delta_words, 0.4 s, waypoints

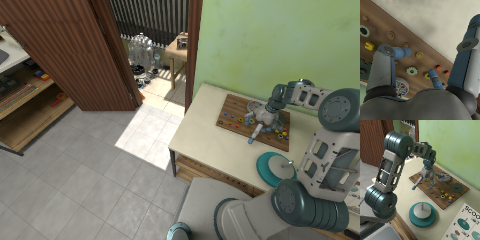R 431 670 407, 0 100 -1, -83 0 56, 67, tips 0 -41 158, 124 0 138, 0 45 158, -124 0 138. Base. Camera 1543, 0 83 56, 100 0 0

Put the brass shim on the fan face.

R down 6 tipaway 0 close 36t500516500i500500500m500479500r501500501 B500500500
